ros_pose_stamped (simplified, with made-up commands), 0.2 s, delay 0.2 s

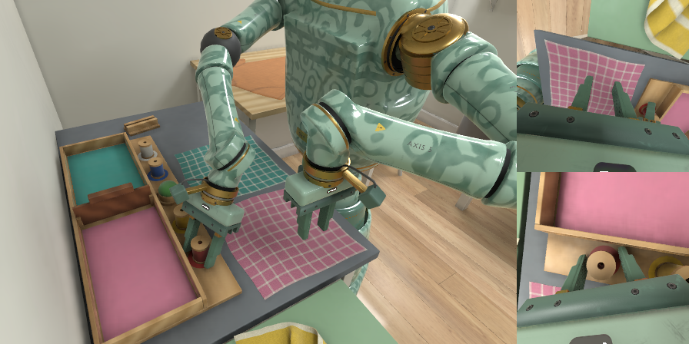R 533 201 26, 42 18 -89, 40 -92 0, 50. L 354 312 122, -2 0 -100, 100 1 -2, 33. Base. Camera 639 601 545, -40 -68 -61, -88 48 4
right_pose: {position: {x: 0.5330, y: 0.2012, z: 0.0262}, orientation: {x: -0.952, y: -0.197, z: -0.230, w: 0.048}}
right_gripper: {position: 0.0503}
left_pose: {position: {x: 0.3537, y: 0.3121, z: 0.1222}, orientation: {x: -0.704, y: -0.710, z: 0.007, w: 0.005}}
left_gripper: {position: 0.0330}
base: {forward: 0.0000, left: 0.0000, turn_left: 0.000}

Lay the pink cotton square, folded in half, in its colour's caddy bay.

right_pose: {position: {x: 0.5333, y: 0.2016, z: 0.0424}, orientation: {x: -0.952, y: -0.196, z: -0.229, w: 0.049}}
left_pose: {position: {x: 0.3477, y: 0.3115, z: 0.1129}, orientation: {x: -0.704, y: -0.710, z: 0.003, w: 0.005}}
